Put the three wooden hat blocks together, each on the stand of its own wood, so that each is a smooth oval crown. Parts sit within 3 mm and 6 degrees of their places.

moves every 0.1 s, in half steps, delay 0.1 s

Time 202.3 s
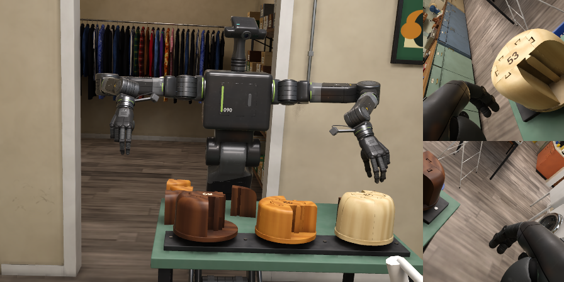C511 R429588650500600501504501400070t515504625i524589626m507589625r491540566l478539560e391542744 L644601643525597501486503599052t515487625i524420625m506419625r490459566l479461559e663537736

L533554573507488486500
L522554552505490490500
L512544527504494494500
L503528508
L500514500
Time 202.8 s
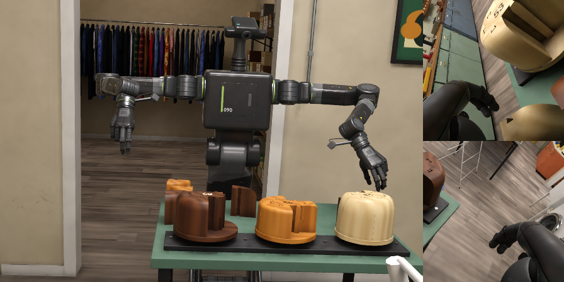C511 R429588650500600500504500400070t515504625i524589626m507589625r491540566l478539560e391542744 L652614659534593509476500597053t515487625i524419625m506419625r490460566l479461559e665542745

hold
hold
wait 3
L500500498
hold
L500500498
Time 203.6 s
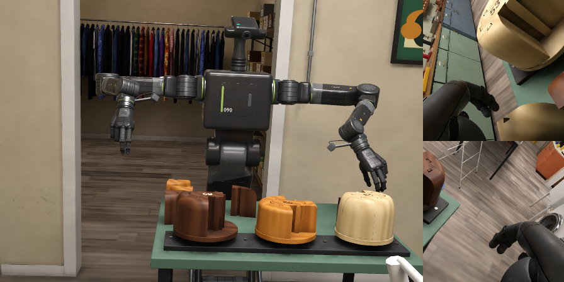C511 R429588650500600500504500400070t515504625i524589626m507589625r491540566l478539560e391542744 L652615659534593509476499597053t515487625i524419625m506419625r490460566l479461559e665542744

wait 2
L500498500
L500510500
L500532500500502500500
L500554500t500495500i500505500m500505500
L500564500e494504472
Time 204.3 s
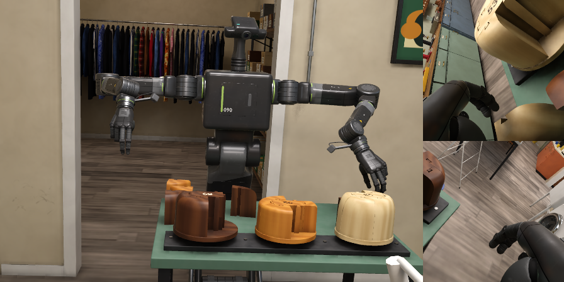C511 R429588650500600500504500400070t515504625i524589626m507589625r491540566l478539560e391542744 L652617659535593509477499597053t515487625i524419625m506419625r490460566l479461559e664542743

L500558500t500495500i500505500m500505500
L500540498t500495500i500505500m500505500
L500524500t500496500i500505500m500500499
Lt500501500i500505500m500499500
Li500505500
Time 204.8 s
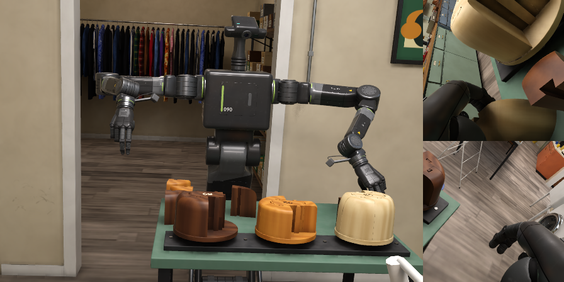C511 R429588650500600500504500400070t515504625i524589626m507589625r491540566l478539560e391541744 L652630659535593509477499597042t515483625i524427625m506425626r490460566l479461559e663544738

Lt500491498i500504499m500504499r500500499
Lt502473493i499511497m500513496r500500497l500500498
Lt504459486i498518495m499519494
Lt505456483i497521494m499520493r500500497l501500497
Li497522493m499521493r500500497
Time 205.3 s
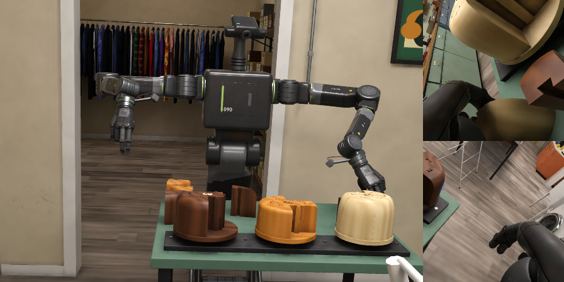C511 R429588650500600500504500400070t515504625i524589626m507589625r491540566l478539560e391541744 L652630659535593509477499597039t515481624i524428625m506425625r490460565l478461558e663544738

L500498500r500500497l501499498
Li498523493r500500497l501499498
Lt504458483r500500497l500500498
L500494500l500500498
L500476500r500499497l500500498
L500448500
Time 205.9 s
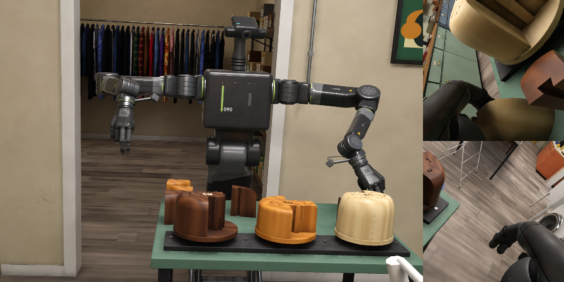C511 R429588650500600500504500400070t515504625i524589626m507589625r491540566l478539560e391541744 L652630659535593509477499597038t515480624i524428625m506426625r491460560l479460554e663544738

L498416500l500499498
L500392500r499499499
L498378498
L496380496
L489382489r500499499l500499499
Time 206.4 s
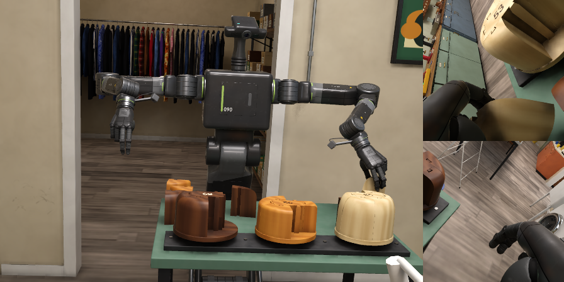C511 R429588650500600500504500400070t515504625i524589626m507589625r491540566l478539560e391541744 L652612659534593508477500597038t515480624i524428625m506426625r490459557l479459552e665541746

L481386479
L467394462502502500500e489462457
L454410445e481454430
L441434428
L430458417502502500500
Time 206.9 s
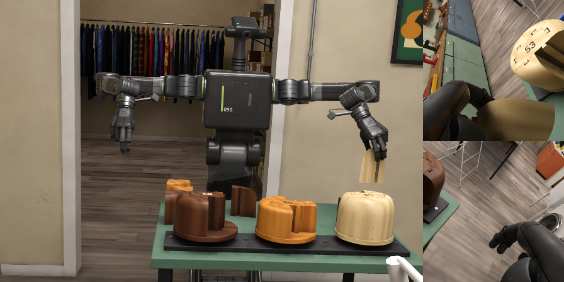C511 R429588650500600500504500400070t515504625i524589626m507589625r491540566l478539560e391541744 L646583652534594509478499598038t515480624i524429625m506426625r490458556l478458551e663534740

L426480413
L426492413502502500500
L430498417e440476408
L437500427500502500500
L457508451500502498500
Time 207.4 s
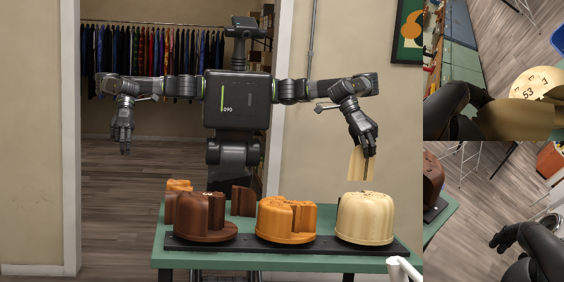C511 R429588649500600501504501400070t515504625i524589626m507589625r491540566l478539560e391541744 L630578632534593510479497598038t515480624i524429625m506426625r490458556l478458551e651526714

L476518472
L493514489
hold
hold
hold
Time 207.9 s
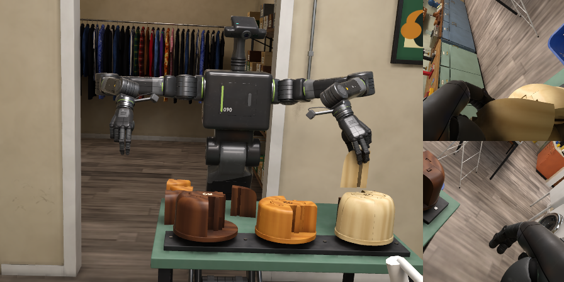C511 R428588649500600501504501400070t515504625i524589626m507589625r491540566l478539560e391542744 L622581622535593511480496598038t515480624i524429625m506426625r490458556l478458551e645526706

L500496502
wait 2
L500496504
hold
L502496504
hold
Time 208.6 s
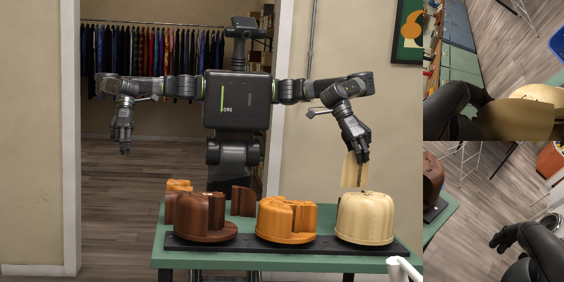C511 R428588649500600501504501400070t515504625i524589626m507589625r491540566l478539560e391542744 L621581623535593510480497598038t515480624i524429625m506426625r490458556l478458551e645526706

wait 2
L500500504
L500504504
L500508504
L502508504
L502510504
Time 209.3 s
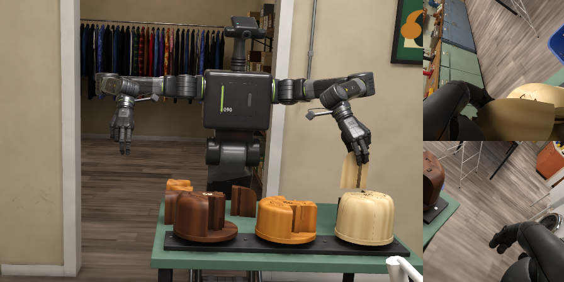C511 R428588649500600501504501400070t515504625i524589626m507589625r491540566l478539560e391542744 L621582623535593510480497598038t515480624i524429625m506426625r490458556l478458551e645527707

L502508502
L500508502
L500504502498500500500
L500504502
L502504502
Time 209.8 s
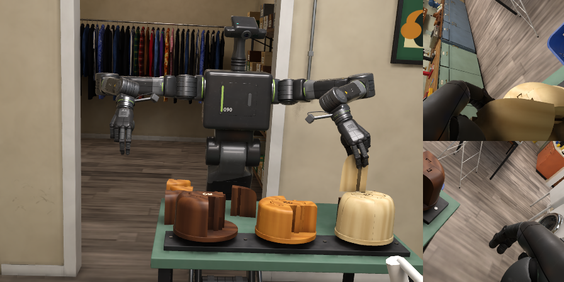C511 R428588649500600501504501400070t515504625i524589626m507589625r491540566l478539560e391542744 L621585623535593510480497598038t515480624i524429625m506426625r490458556l478458551e645528706

L502504502
L502504502
L500506502
L500508502
L500506502
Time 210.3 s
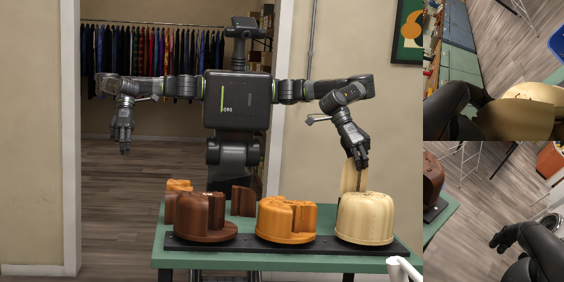C511 R428588649500600501504501400070t515504625i524589626m507589625r491540566l478539560e391542744 L621587623535593510480498598038t515480624i524429625m506426625r490458556l478458551e646529706

L502502504
hold
hold
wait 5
L502510504
L502526504498500500500
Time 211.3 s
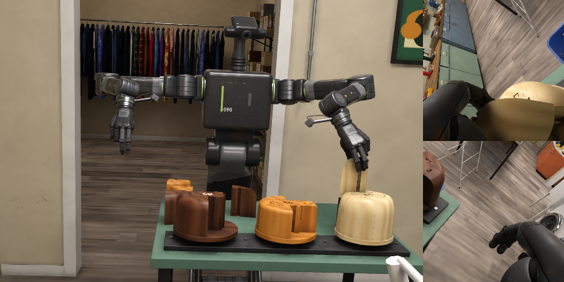C511 R428588649500600501504501400070t515504625i524589626m507589625r491540566l478539560e391542744 L621588623535593509480498598038t515480624i524428625m506426625r490458556l478458551e646529706

L502546504e500512498
L500554504498500500500
L500554504498500500500
L500548504t502467490i498518495m500516495r500499500
L500534504t501488498i499506499m500506499
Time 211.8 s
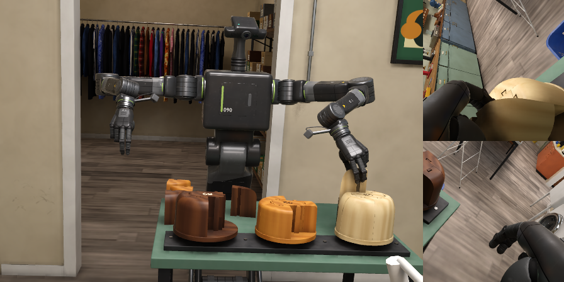C511 R429588649500600501504501400070t515504625i524589626m507589625r491540566l478539560e391542744 L622598623536593508480499598038t515480624i524429625m506426625r490458556l478458551e646533706

L500520504t500501500i500499500m500499500r500501500
L500508504t500501500r500501500
Lt500501500i500498500m500498500
Lt500502500i500498500m500498500
Lt500506500i500495500m500495500r500500501l500501501
